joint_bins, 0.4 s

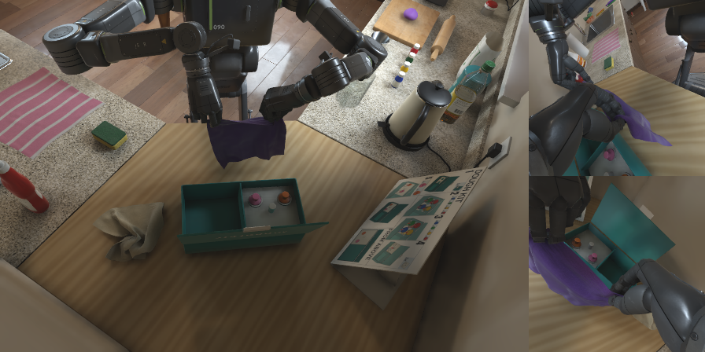R joints 90 44 -74 123 67 -88 71, 427 -108 251, -3 8 -100, 99 12 -2, 0, tips 15 40 125, 22 51 126, 7 47 125, -10 43 56, -22 42 51. L joints 84 27 -64 82 114 -94 -56, 439 61 259, 0 0 -100, 44 90 0, 0, tips 16 -43 122, 23 -57 124, 6 -55 124, -10 -43 56, -22 -42 51. Torso joints 394. Base. Camera 1045 -199 988, -49 22 -85, 22 97 12

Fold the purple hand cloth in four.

131 124 125 129 122 119 131 0 128 128 128 128 128 128 128 128 128 128 128 128 128 128 128 127 129 128 127 126 131 127 0 128 128 128 128 128 128 128 128 128 128 128 128 128 128 128 128 128 128 128
